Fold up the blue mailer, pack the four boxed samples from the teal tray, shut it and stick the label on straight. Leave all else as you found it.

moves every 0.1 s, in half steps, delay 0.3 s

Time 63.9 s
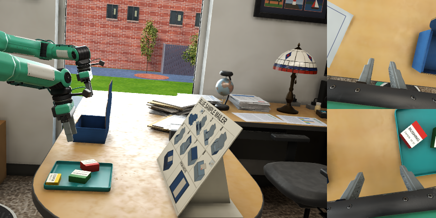C513 R427603555526597503511500401077e369528474 L413591697526597502507500400032e333544761

R501508374499498499500
R499508387
R500506402
R501504424
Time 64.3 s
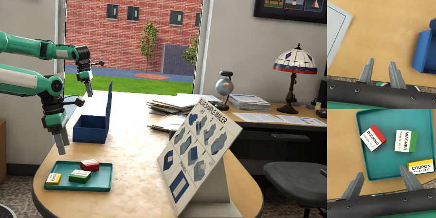C513 R427605527526597503512500401077e349530461 L413591696526597502507500400032e333544761

R501502443
R499500470
R497498489
hold
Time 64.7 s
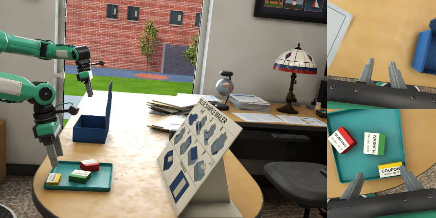C513 R427606510526596503513500401077e338530457 L413591696526597502507500400032e333544761

hold
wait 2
R499498504
R497498506
hold
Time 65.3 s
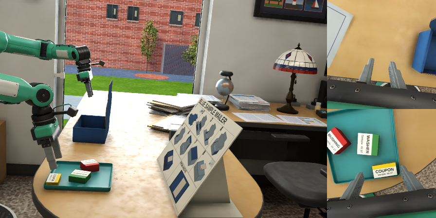C513 R427607508526596503513500401077e337530457 L413591696526597502507500400032e333544761

hold
hold
R496524493500500500503
R496550487
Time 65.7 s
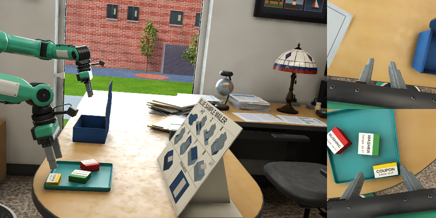C513 R427607509526596503513500401077e338530457 L413591696526597502507500400032e333544761

R496556490
R496546496
R497526500
hold
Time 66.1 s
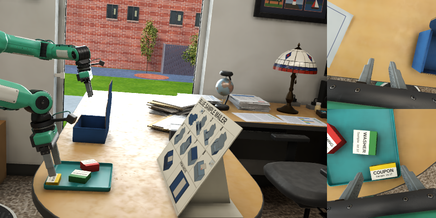C513 R427615507526597503513499401080e339531457 L413591696526597502507500400032e333544761

R499496501
hold
hold
hold
R499500501500500500474
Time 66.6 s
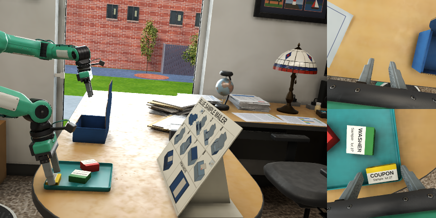C513 R426618507526597503513499401080e339532457 L413591696526597502507500400032e333544761

R499502501
hold
R499494501
R500466500
R500432506
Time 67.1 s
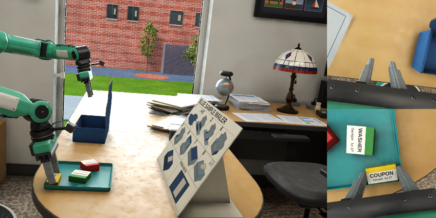C513 R427619507526597503513499401064e340532458 L413591696526597502507500400032e333544761

R497416537
R496422576500502500500e532486510 Le503500500
R497448612e565484524
R496472629
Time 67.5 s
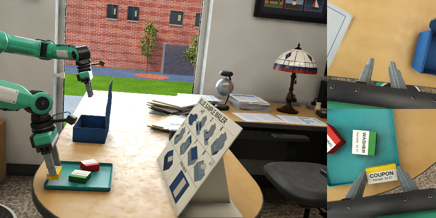C513 R426608510526597503512500401064e338531457 L413591696526597502507500400032e333544761

R494490637
R495492639500502500500
R494492637e606492567
R495492639e608486580
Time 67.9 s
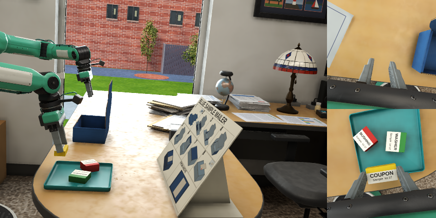C513 R426601535526597502511499401064e353528464 L413591697526597502507500400032e333544761

R496490637
R495490636
R495490636500502500500
R495492636
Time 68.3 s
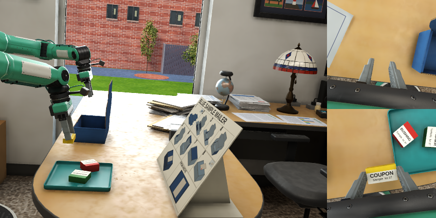C513 R425599568526597502510499401064e375526480 L413591697526597502507500400032e333544761

R495494636e577498614
R498494636503500500500e567498621
R498496636e559502627
R496498634501502499500e549506628
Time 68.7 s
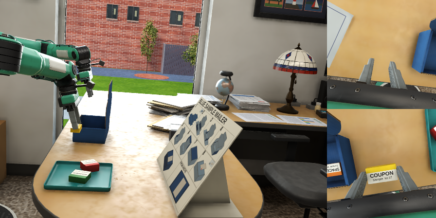C513 R425598593526597501509499400064e393526503 L413591697526597502507500400032e333544761

R496498634
R495502630
R497500617
R497500600501500499500
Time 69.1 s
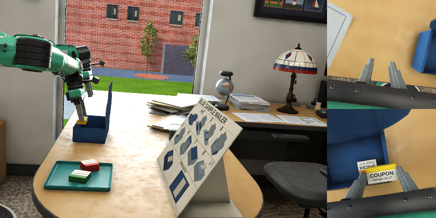C513 R424598622526597501508499400064e404526530 L413591697526597502507500400032e333544761

R497498578
R498498555
R498498527
R500498506
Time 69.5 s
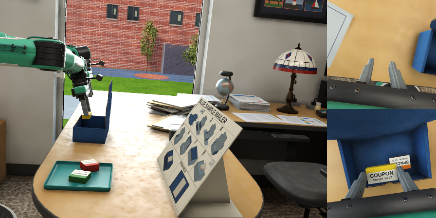C513 R423599644526597501508499400064e406528552 L413591697526597502507500400032e333544761

hold
R499498496500502500500
hold
R499498499500500500500
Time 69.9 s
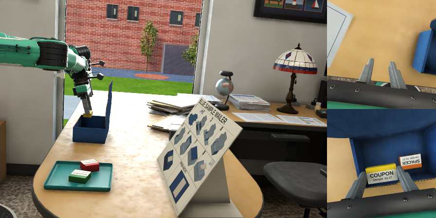C513 R423599648526597502508500400064e406529555 L413591697526597502507500400032e333544761

R499496499
R499502499
R500526500
R503554503
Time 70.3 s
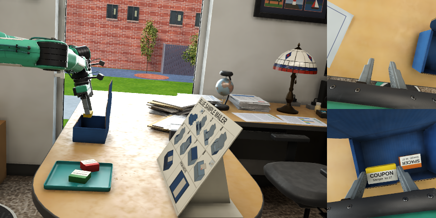C513 R423599648526597501508499400064e406529555 L413591697526597502507500400032e333544761

R503570503501498499500
R500572500
R497562497
R497544497
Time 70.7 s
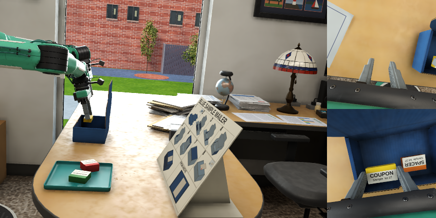C513 R424609648526597502508499400064e406534557 L413591697526597502507500400032e333544761

R497524500
R499506499500500500500
hold
hold
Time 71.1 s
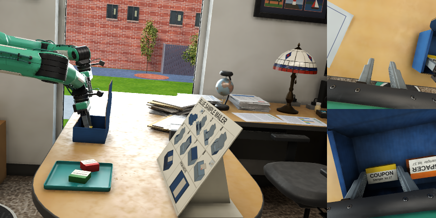C513 R424619648527596502508500400064e405540558 L413591697526596502507500400032e333544761

R499504499500500500514
R499502499500500500508
hold
R499488499
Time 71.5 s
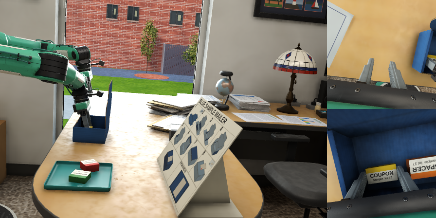C513 R424619648526596502508500400078e405540558 L413591697526597502507500400032e333544761

R497466497
R500438494
R502416476
R505410451500502500500
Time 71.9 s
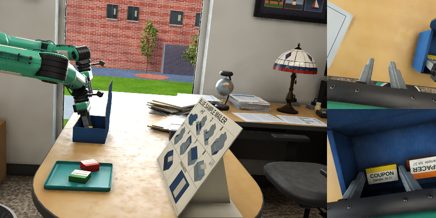C513 R424617648526596502508500400072e406539558 L413591697526597502507500400032e333544761

R511436414500504500500
R516472384500506500500
R518494369499506501500
R516496367499506501500
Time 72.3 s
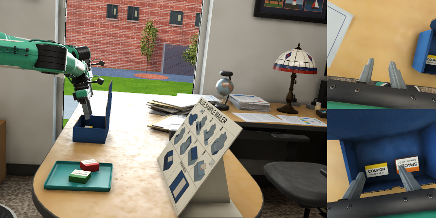C513 R425601639527596502507500400072e406529547 L413591697526597502507500400032e333544761

R518496369500506500500e469490388
R518498369500508500500
R518502369500508500500
R518510369499506501500
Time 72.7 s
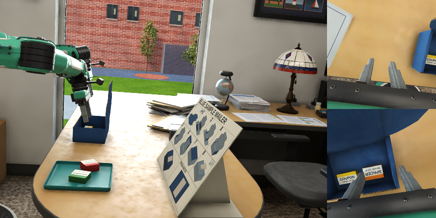C513 R430600612527596501503500400072e401527521 L413591697526597502507500400032e333544761

R518510369499506501500
R516512370500506500500
R516512370500506500500
R518512372500506500500e436502423 Le504502499
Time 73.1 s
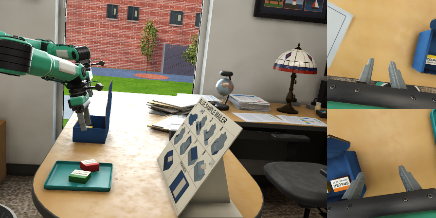C513 R434601584526597499498500400072e391527499 L413591697526597502507500400032e333543761

R518512372500506500500e433502428
R518512372499506499500e433504437 Le504508496
R518512372499506499500e437506444
R518512377500506500500e443508452
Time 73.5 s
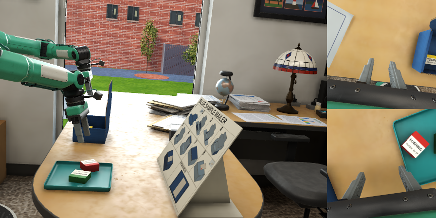C513 R438604557526597499494500400072e376528481 L413591697526597502507500400032e333543761

R516510390500506500500e453506462
R511510405500506500500e462506473
R508506425e472504480
R507502444499502499500e479502487
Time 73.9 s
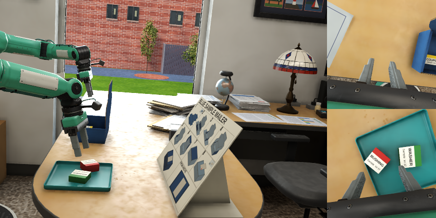C513 R442607531526597498490500401072e363529470 L413591696526597502507500400032e333544761

R503500469e493500496
hold
hold
hold
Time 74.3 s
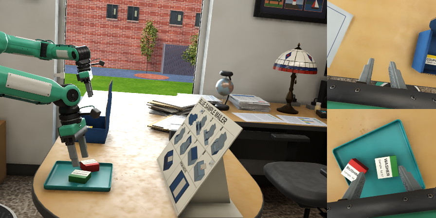C513 R444608519526596497488500401072e358530466 L413591696526597502507500400032e333544761

R494524497500502500500
R492550491
R492558491
R496544496
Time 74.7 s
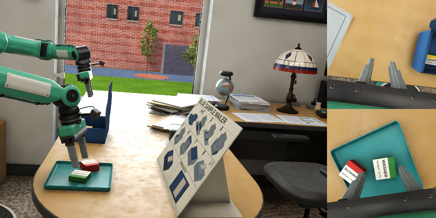C513 R444610519526596497488500401072e358530466 L413591697526597502507500400032e333544761

R497524500
hold
R499498501
hold
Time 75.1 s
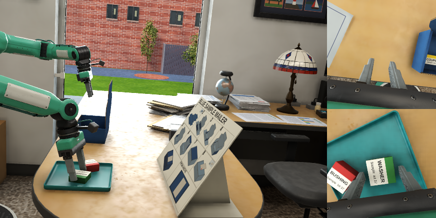C513 R443620517526596496487500401072e359533467 L413591696526597502507500400032e333544761

R499498501500500500472
R499500501
hold
hold
R497496500
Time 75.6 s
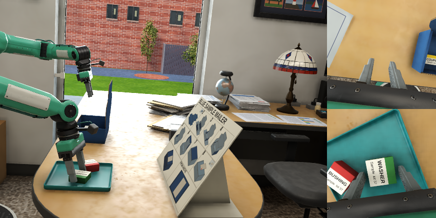C513 R443620518526596496487500401055e359533467 L413591696526597502507500400032e333544761

R497470500
R499438504
R497416531500498500500
R492418564e521476513 Le501502499
R487442599500496500500e546482530
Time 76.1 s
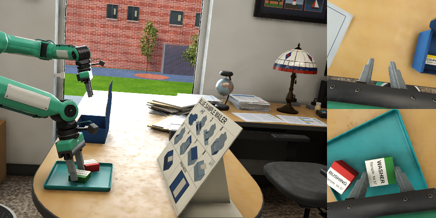C513 R443617518526596497487500401054e358532466 L413591696526597502507500400032e333544761

R485472620500494500500e563490542
R484488630500492500500e571494553
R482490628500494500500e574492559
R482490628500494500500e574496565
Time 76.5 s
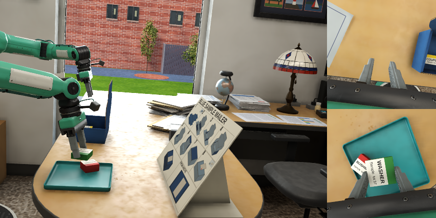C513 R441603533526596497489500401054e365528471 L413591697526597502507500400032e333544761

R482488631500494500500e577494576
R482490628500494500500
R484490627500494500500
R487490630501494499500
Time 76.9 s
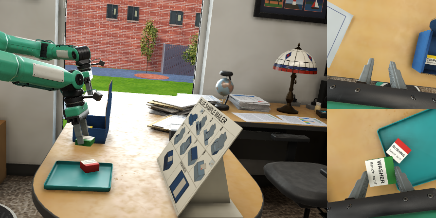C513 R438601560526596498494500400054e380527485 L413591697526597502507500400032e333545761

R485496628501494499500
R488496629501494499500e558500606
R491498629501494501500e552498611
R496498629500492500500
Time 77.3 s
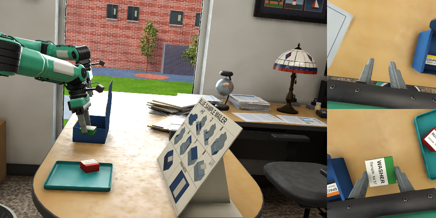C513 R435600587526596499498499400054e394527504 L413591697526597502507500400032e333545761

R502500629500492500500
R509500627501494499500
R512502622501494499500
R510502608
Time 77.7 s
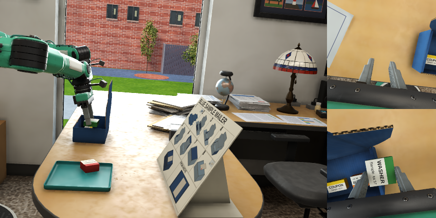C513 R433600614526597500503499400054e403527528 L413591697526597502507500400032e333545761

R508500592501496499500
R507498568501496499500
R505498548
R504498524501498499500
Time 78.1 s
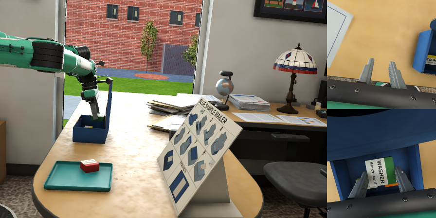C513 R435601639526597501506499400054e406529551 L413591697526597502507500400032e333545761

R501498507
hold
hold
hold
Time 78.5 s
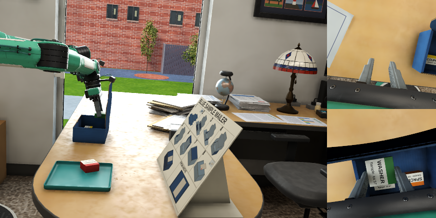C513 R437601649526596502508499400054e406530557 L413591697526597502507500400032e333545761

hold
R497498494
R499498493
hold
hold
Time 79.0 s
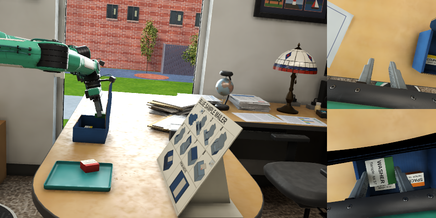C513 R437601648526596502508500400054e406530557 L413591697526597502507500400032e333545761

hold
R499526501
R500554503
R500572503
R499570501
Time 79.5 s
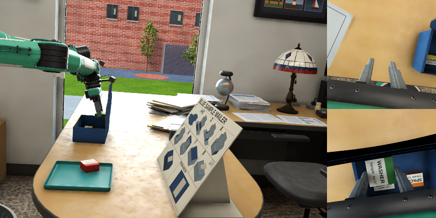C513 R437601648526596502508500400054e406531557 L413591697526597502507500400032e333545761

R496560499
R497544497
R499522499
hold
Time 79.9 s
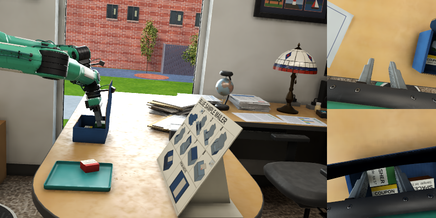C513 R437618649526596502508499400054e405539559 L413591697526597502507500400032e333545761

hold
hold
R499500499501500501514
R499498499501500501512
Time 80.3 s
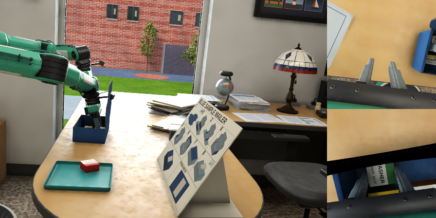C513 R437620648526596502508499400054e405541560 L413591697526597502507500400032e333545761

hold
R500490497
R500464497
R499434493500502500500
R493412470500508500500
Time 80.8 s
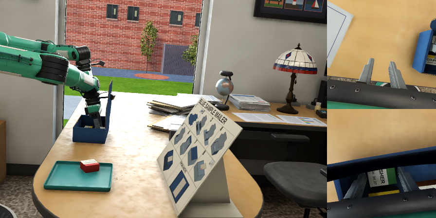C513 R437621649526597502508500400066e405541560 L413591697526597502507500400032e333545761

R491410442500516500500
R487440401500526500500
R485474372500532500500
R484494357500536500500
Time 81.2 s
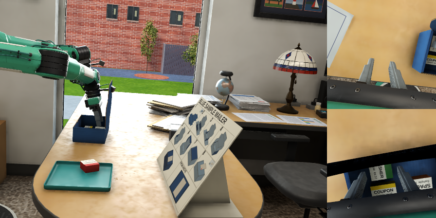C513 R437607645526597501505500400066e406532552 L413591697526597502507500400032e333545761

R485494355500538500500
R490496357499540501500e471490386
R497498356499540501500e465490395
R504502354499538501500
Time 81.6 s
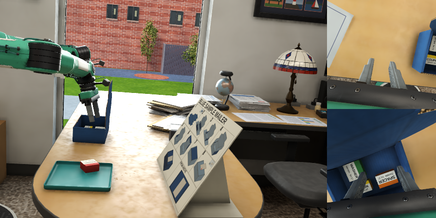C513 R434601619526596496482501402066e403529529 L413591697526597502507500400032e333545761

R509504357499538501500
R521506360499538501500
R529516363500538500500
R535520366500538500500e456508434
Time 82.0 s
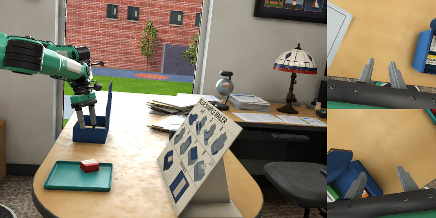C513 R434601590524597489455501410066e395527506 L413591697526597502507500400032e333545761

R535520372499536499500e458506443
R533518385499534499500e467506460
R527518401500528500500
R522512425500522500500
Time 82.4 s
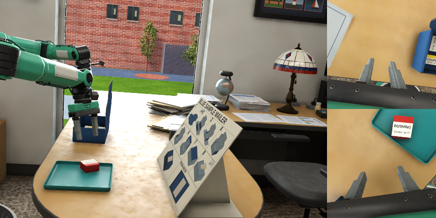C513 R441604561519597483433501426066e385529490 L413591697526597502507500400032e333544761

R515508444499516501500
R508502470
R502498490499504499500
hold
